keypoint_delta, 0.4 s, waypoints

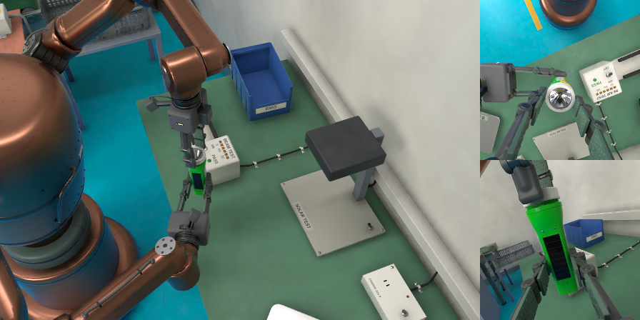R -138 1036 733, 10 8 99, 100 0 -10, 35. L -136 919 738, 0 100 0, 31 0 95, 51. Camera 1950, -2 79 61, 100 3 0

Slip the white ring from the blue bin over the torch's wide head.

R500500500534500496465500503 L501505499520501476476500524
